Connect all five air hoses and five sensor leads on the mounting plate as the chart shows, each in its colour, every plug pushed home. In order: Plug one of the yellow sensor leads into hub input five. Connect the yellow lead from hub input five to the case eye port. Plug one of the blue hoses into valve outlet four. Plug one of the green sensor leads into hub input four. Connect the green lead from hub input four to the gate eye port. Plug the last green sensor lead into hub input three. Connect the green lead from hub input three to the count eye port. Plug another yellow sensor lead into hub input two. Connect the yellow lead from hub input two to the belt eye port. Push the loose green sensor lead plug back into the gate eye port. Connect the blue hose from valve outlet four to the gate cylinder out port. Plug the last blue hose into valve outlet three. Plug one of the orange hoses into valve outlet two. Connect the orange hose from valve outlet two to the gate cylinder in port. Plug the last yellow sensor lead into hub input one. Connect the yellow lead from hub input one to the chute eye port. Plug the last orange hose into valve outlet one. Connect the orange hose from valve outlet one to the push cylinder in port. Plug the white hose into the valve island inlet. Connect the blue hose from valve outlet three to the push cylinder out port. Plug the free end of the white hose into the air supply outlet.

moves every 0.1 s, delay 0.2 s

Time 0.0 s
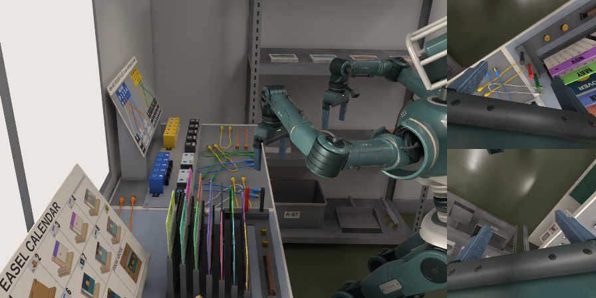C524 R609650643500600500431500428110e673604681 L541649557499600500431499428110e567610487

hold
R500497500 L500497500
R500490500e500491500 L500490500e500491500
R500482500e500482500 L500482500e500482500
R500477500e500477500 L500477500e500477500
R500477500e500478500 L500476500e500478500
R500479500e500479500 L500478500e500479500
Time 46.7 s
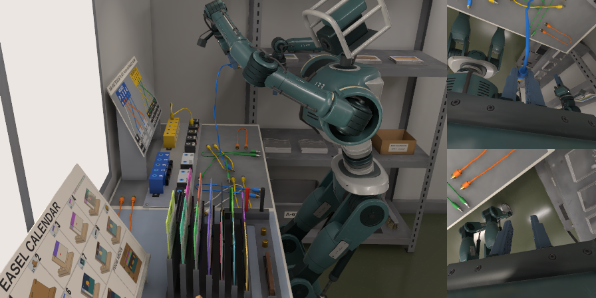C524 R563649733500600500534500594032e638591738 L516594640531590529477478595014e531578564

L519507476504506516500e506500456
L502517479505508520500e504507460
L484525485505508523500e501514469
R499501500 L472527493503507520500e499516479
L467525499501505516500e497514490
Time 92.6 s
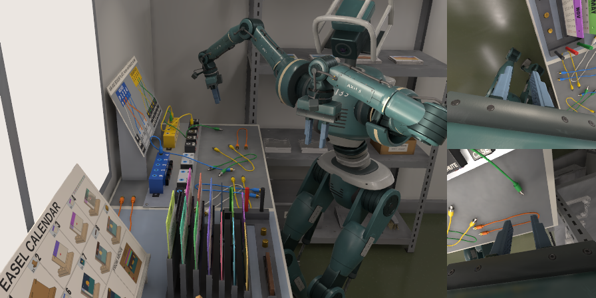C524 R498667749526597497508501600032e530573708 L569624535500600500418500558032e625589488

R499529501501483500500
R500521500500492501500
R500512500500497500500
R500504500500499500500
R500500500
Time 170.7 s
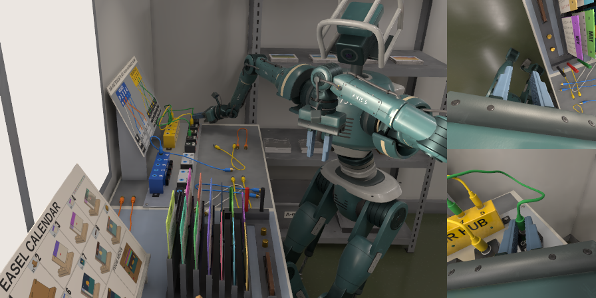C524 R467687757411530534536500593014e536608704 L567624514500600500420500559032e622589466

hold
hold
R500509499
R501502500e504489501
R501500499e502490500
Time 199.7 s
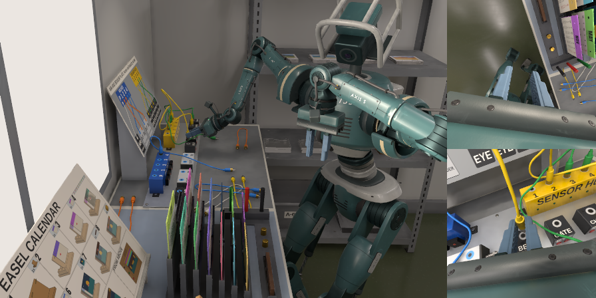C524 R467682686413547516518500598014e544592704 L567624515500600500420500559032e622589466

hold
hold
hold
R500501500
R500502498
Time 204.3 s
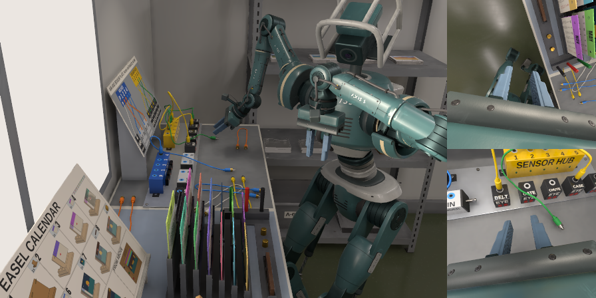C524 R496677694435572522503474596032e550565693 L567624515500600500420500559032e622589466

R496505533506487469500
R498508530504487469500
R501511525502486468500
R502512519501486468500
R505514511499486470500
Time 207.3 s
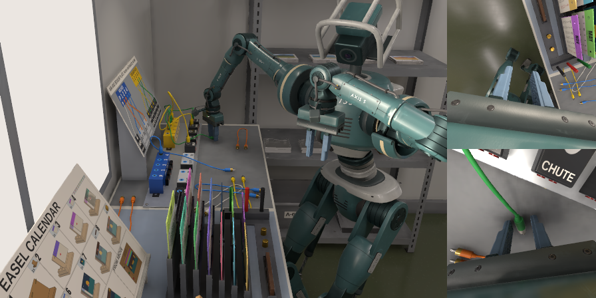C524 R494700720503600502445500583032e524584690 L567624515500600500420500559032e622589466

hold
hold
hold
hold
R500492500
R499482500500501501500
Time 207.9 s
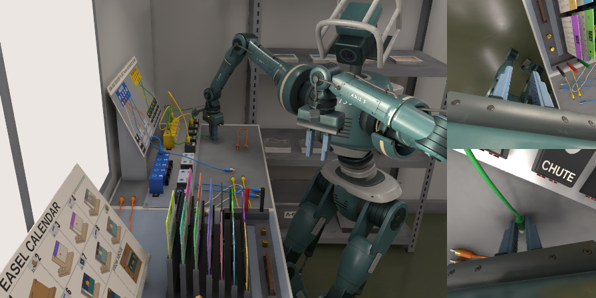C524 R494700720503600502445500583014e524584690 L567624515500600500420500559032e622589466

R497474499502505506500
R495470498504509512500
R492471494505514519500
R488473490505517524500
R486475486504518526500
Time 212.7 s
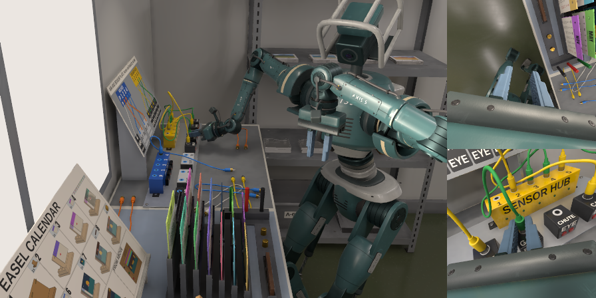C524 R467688703412532534536500593014e543604706 L567624515500600500420500559032e622589466

R498503501500500499500
hold
hold
hold
hold
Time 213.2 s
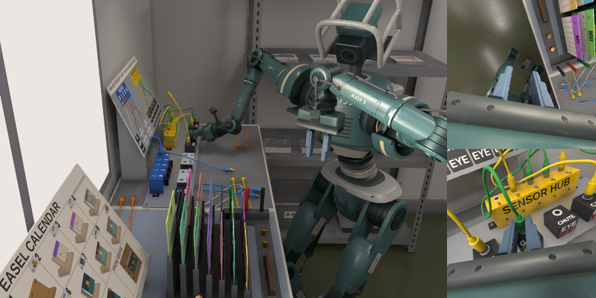C524 R467688703412532534536500593014e543604706 L567624515500600500420500559032e622589466

hold
R499502501500500500500
R499501501500500500513
hold
R499500501
R500499500
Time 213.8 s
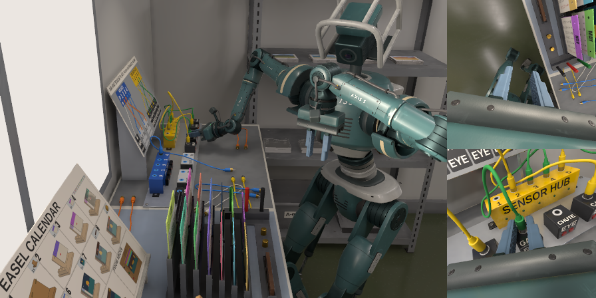C524 R466688704412532534536500593023e543604706 L567624515500600500420500559032e622589466

hold
hold
R501499499
R506495497
R512490495500500499500
R519486493500500493500
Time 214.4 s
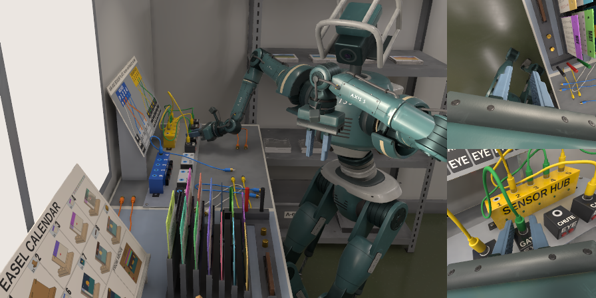C524 R467687703412532534536500593027e543604706 L567624515500600500420500559032e622589466

R524485489500501487500
R524488480499501481500
R522492471499500476505
R521493465499499475500
R520494462498499477500e498481493
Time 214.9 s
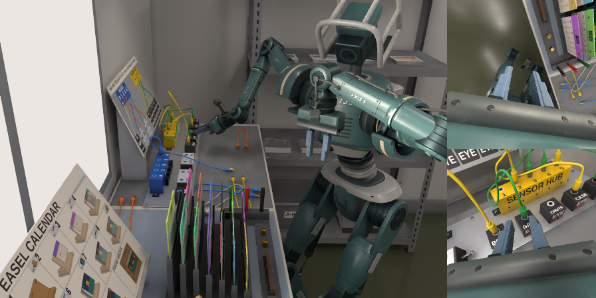C524 R478681696422552535536492593027e553593708 L567624515500600500420500559032e622589466

R520495460498499477500e494487494
R521497459497498477500e489492494
R522499458496498476500e485498495
R523500456496498475500e481507497
R524503455495497474500e477517498
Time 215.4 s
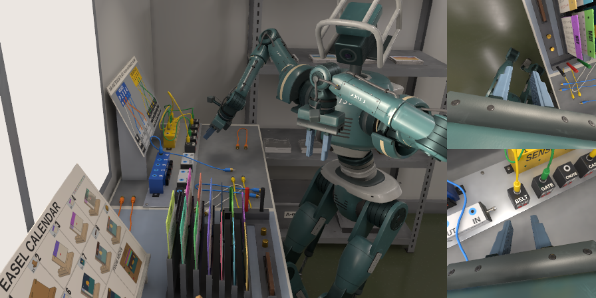C524 R490678675451582531527481594032e551584704 L567624515500600500420500560032e622589466

R525505455494496473500e473526498
R525507456493496472500
R524508458492496472500
R521509466490496471500
R517509474489496470500
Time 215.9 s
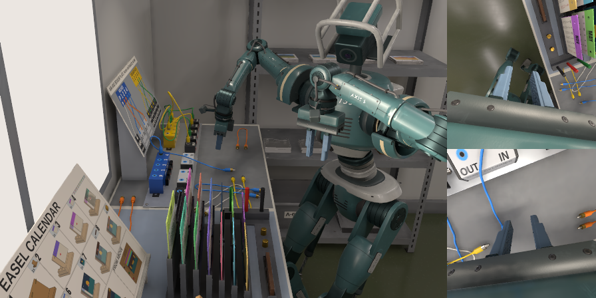C524 R503679651495598520510481598032e538594702 L567624515500600500420500559032e622589466

R512511484489496472500
R508512493490496476500
R505514498493497484500
R502514500496499492500
R501509500
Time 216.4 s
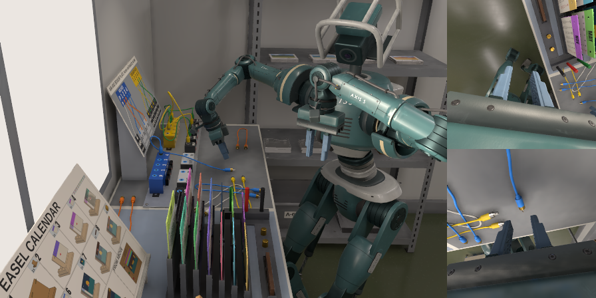C524 R510685641543590503496498600032e527609698 L567624515500600500420500559032e622589466

R500503500500500499500
R500501500500500500500
hold
hold
R501503501500499500500
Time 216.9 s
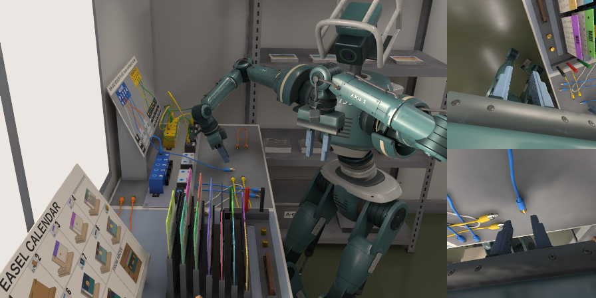C524 R511688641547588502496500600032e525612697 L567624515500600500420500559032e622589466

R503507502500498500500
R504513502500497500500
R504517502500497500500
R502520502
R501520501501499501500
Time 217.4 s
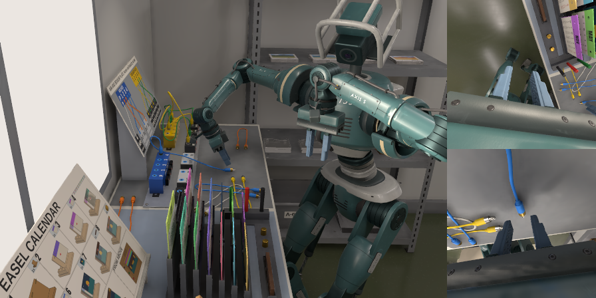C524 R512692642547588503493500600032e525613697 L567624515500600500420500559032e622589466

R500516501
R500510500500500500500
R500505500
hold
hold
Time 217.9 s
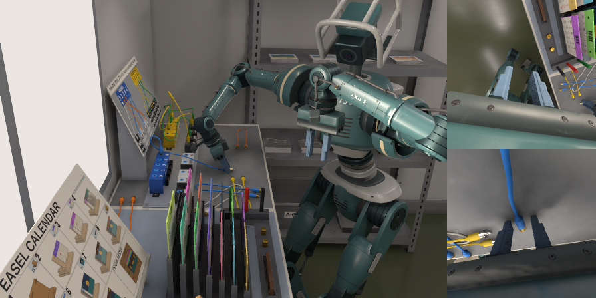C524 R513700642547588504491500600032e524617696 L567624515500600500420500559032e622589466

R500501500500500500475
hold
hold
hold
hold
hold
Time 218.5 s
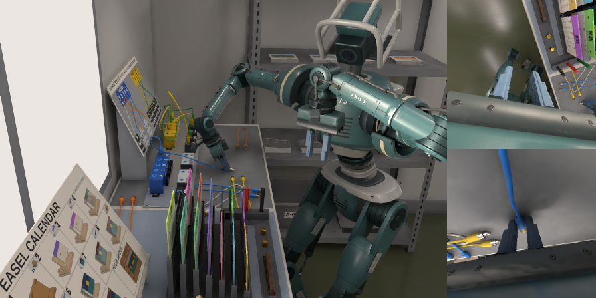C524 R512700643547588505491499600015e524617696 L567624515500600500420500560032e622589466

hold
hold
R501492499
R500482499500500501500
R497474500503502508500
R492471501506503516500
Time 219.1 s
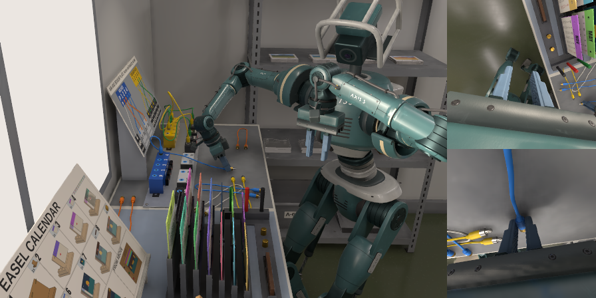C524 R513698642547588504491500600014e524616696 L567624515500600500420500559032e622589466

R484472500509505523500
R476474498511506528500
R470475497510507531500
R467476497508507532500
R466478497507506532500
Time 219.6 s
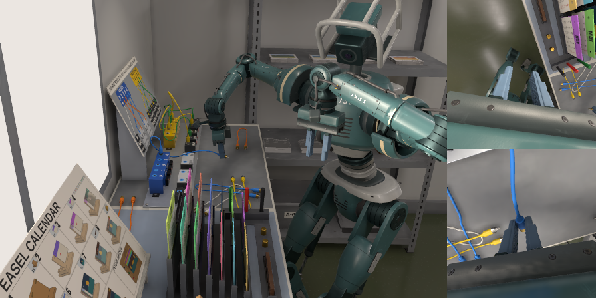C524 R504683642510598516502484599014e528607699 L567624515500600500420500559032e622589466

R465482496506506533500
R465486496505506533500
R466489496504505533500
R470495497502504534500
R474502498501504533500
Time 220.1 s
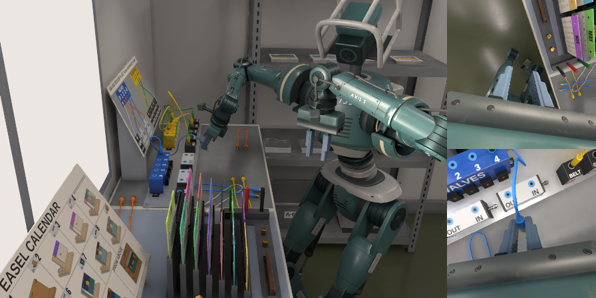C524 R485673640454584528525482595014e525612697 L567624515500600500420500560032e622589466

R480511499500502530500
R484518501500501527500
R483519505500500516500
R480516508
R482509508
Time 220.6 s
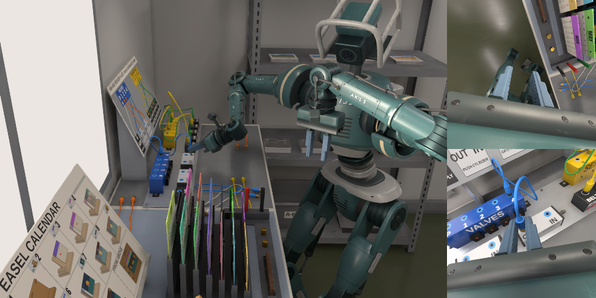C524 R473678639418548531536500593014e522625693 L567624515500600500420500559032e622589466

R487504506
hold
R498499501
hold
R500500500
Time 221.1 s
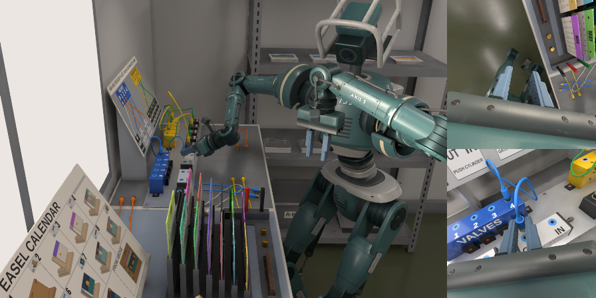C524 R466681642417547531535500594014e522626693 L567624515500600500420500559032e622589466

hold
hold
R500501500
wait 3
R501501500
R502502499
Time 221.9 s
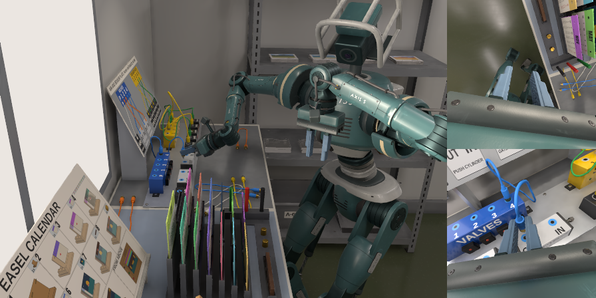C524 R466681642417547531535500594014e522626693 L567624515500600500420500559032e622589466

R503502498
R504502498
R503503498
R502503499
R502503500
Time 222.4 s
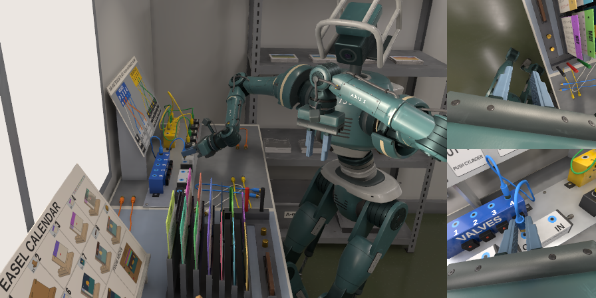C524 R467682641417547531535500594014e522627693 L567624515500600500420500559032e622589466

R501504500
R500505500
R500506500
R500505500
R501506500
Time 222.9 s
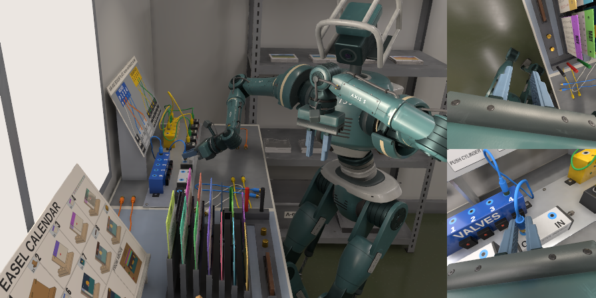C524 R468684641417547531535500594014e522628692 L567624515500600500420500559032e622589466

R501507500
R501508500
R502508500
R502510500
R502512500
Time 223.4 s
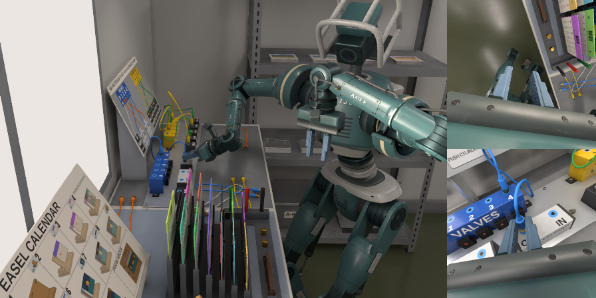C524 R468686641417546531535501594014e522630692 L567624515500600500420500560032e622589466

R502513500
R502511500e498502497
R502514499500500497500e498503498
R502516499e498504497
R503518500e500505498
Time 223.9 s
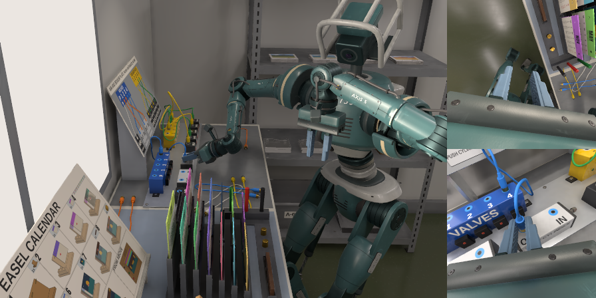C524 R468687641416544532535501593014e521631691 L567624515500600500420500559032e622589466

R503519500
R498502500500500499500
hold
hold
hold
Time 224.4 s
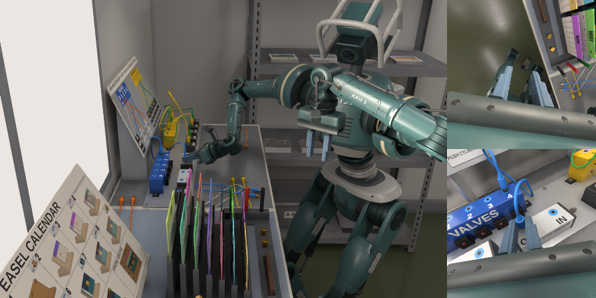C524 R468687641416543532536500593014e521632691 L567624515500600500420500559032e622589466

hold
hold
R499501500500500500513
R499500500
hold
R500498500
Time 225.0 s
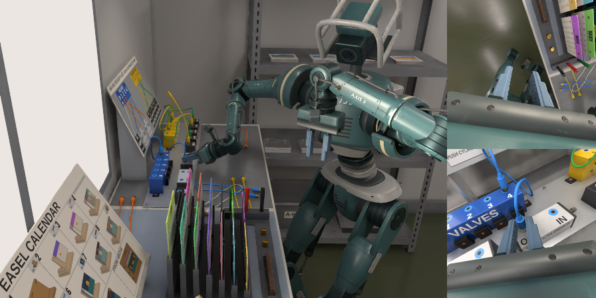C524 R468687641416543533536500593021e521632691 L567624515500600500420500559032e622589466

R507495497
R516491494499500500500
R527485489497501497500
R532476488496502495500
R517462494493505491500
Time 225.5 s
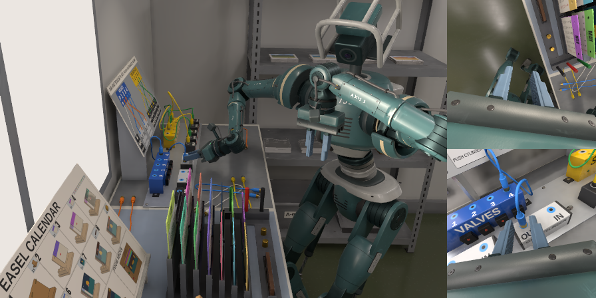C524 R472684639416544532536501593027e521632691 L567624515500600500420500559032e622589466

R498451503491507488505
R488446509491506488500
R488445514491506489500
R497447521492506490500
R507449528493506490500e537452521
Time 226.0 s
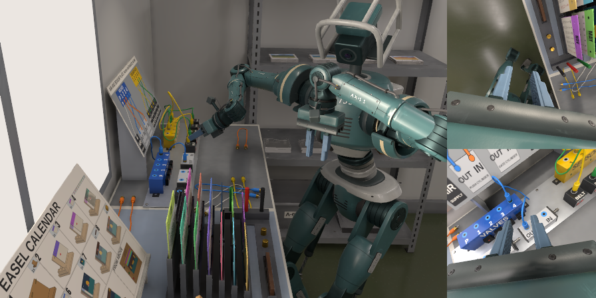C524 R476661640429563532546506589032e522618695 L567624515500600500420500559032e622589466

R518453533493505491500e551455521
R525457536494505492500
R530462537495505492500
R533465537496505492500
R536466538496505492500
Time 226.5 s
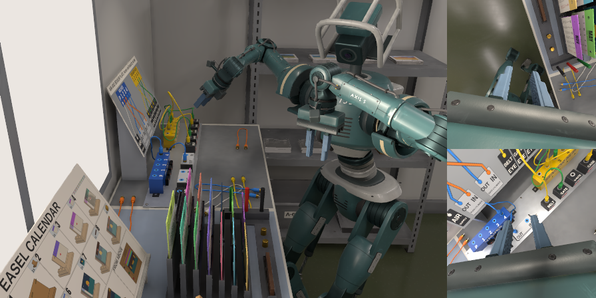C524 R483635656444577530556508583032e545593705 L567624515500600500420500560032e622589466

R536468538495506491500e554499503
R533472534494508489500e536502500
R528478528493509486500e521497498
R517489516494509486500
R507498505496507489500
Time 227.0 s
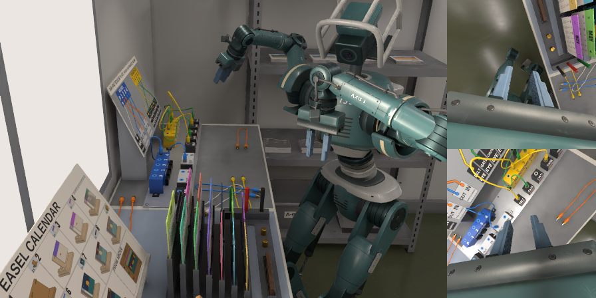C524 R502618675462589527567505574032e576589708 L567624515500600500420500559032e622589466

R501501500498504494500
hold
hold
hold
hold
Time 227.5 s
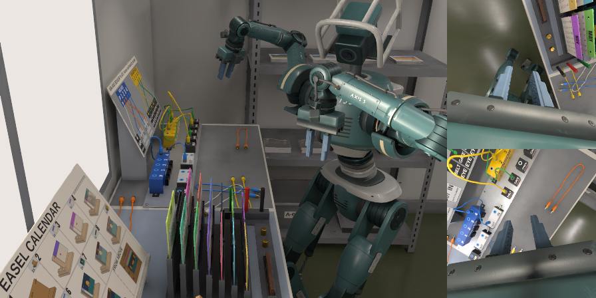C524 R505616678476594524573501568032e576586708 L567624515500600500420500559032e622589466

hold
R499500500
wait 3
B500500497
B500500488
B500500474
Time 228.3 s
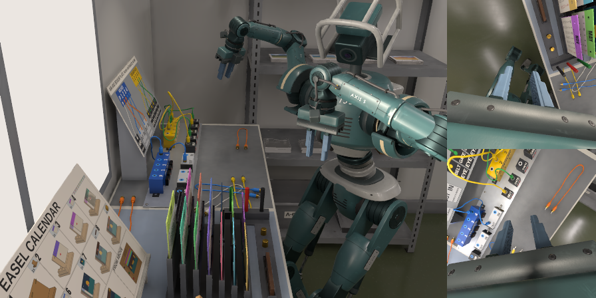C524 R505616678476594525573500568032e575586708 L567624515500600500420500560032e622589466

B500500461
B500500449
B500501440
B500501433
B500500429
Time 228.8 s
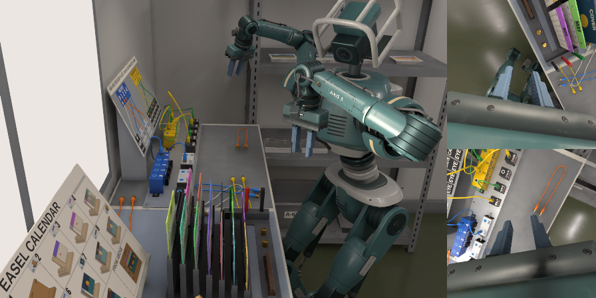C524 R517616692480594528582500558032e588586711 L556624522500600500428500570032e607589466

B500500426
B500500426
B500501429
B500501435
B500500442
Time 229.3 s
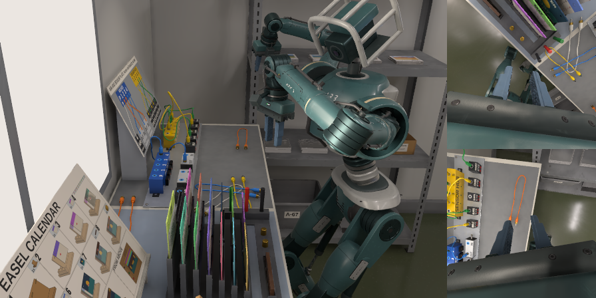C524 R547616714488594532594500533032e621586713 L539624540500600500450500587032e573589472

B500500452
B500500463
B500500477
B500500490
hold
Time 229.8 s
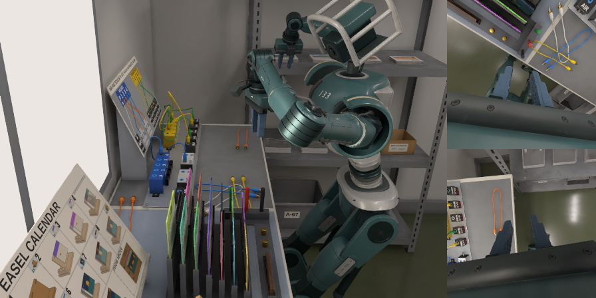C524 R571616724494594534599501515032e645586709 L531624555500600500467500594032e550589483

hold
hold
hold
L501503503499504497500
L502509507498507495500
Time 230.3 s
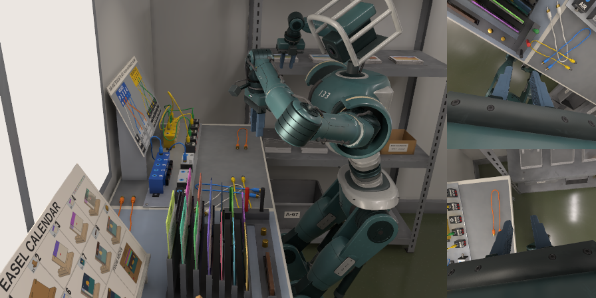C524 R572616724495594534599500515032e647586709 L530624555500600500468500595032e548589484

L502521516498510493500
L502532525499511491500
L502540532499511491500
L503544534499511492500e474517532
L503545533499511492500e477517532
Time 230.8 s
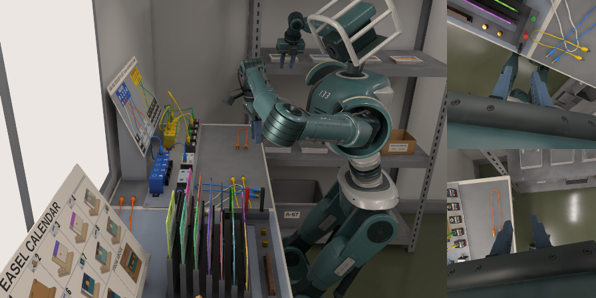C524 R572616724495594534599500515032e647586709 L531635564512599496484506599032e541592490

L503547531500510492500
L503548530500510493500
L502549529500510493500
L502549528501510492500
L503548525501510491500e492532530
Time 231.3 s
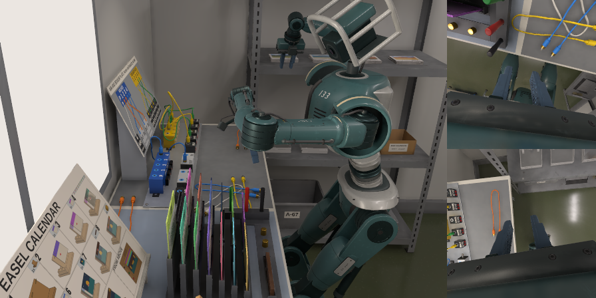C524 R572616724495594534599500515032e647586709 L533660581526596491505508600032e528604509

L503544519502513488500e495529528
L503538512503514487500e498527522
L502529505502510491500
L501520501501505495500
L500511500501502498500
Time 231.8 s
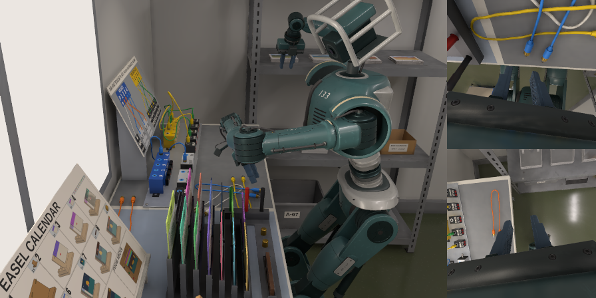C524 R572616725495594534599500515032e647586709 L535684592543589486528502596032e524621525

hold
hold
hold
hold
L500503501500499500500
L500507502500498500500
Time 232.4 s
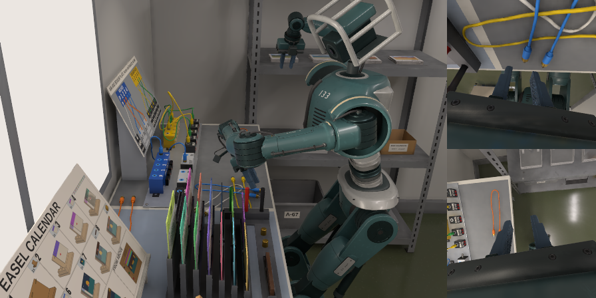C524 R572616724495594534599500515032e647586709 L535688592545588486531500595032e524625526

L500513503500497501500
L500517503500496501500
L500520502500497500500
L499520501
L500515500
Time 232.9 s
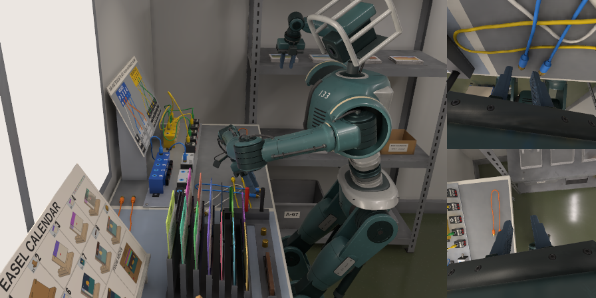C524 R572616724495594534599500515032e647586709 L535694593545588488526500597032e524628527

L500509500
L500505500
hold
hold
L500500500500500500475
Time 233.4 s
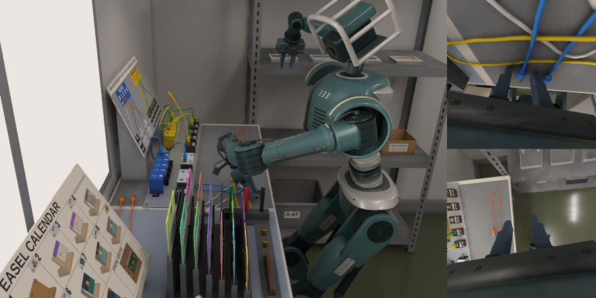C524 R572616724495594534599500515032e647586709 L535700594545588488526500597032e525632528

hold
hold
hold
hold
hold
hold
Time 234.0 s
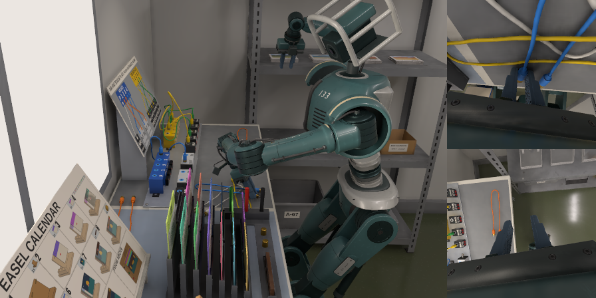C524 R572616724495594534599500515032e647586709 L535700594545588488526500597014e525632528

hold
L500492500e498492499
L499482501500500501500
L495475503503500508500
L488471505506500515500
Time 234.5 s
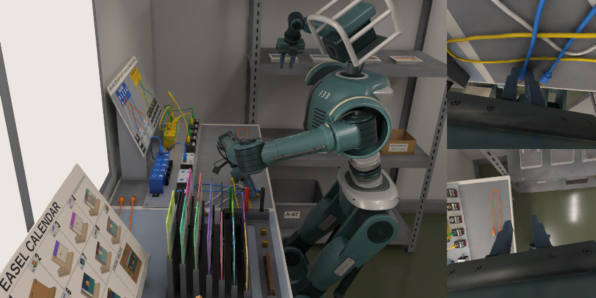C524 R572616724495594534599500515032e647586709 L535697594545589488526500597014e525631528

L473473511507501520500
L460476518508501523500
L452477523508501523500e497476507
L448478523507501522500
L447480523507501521500
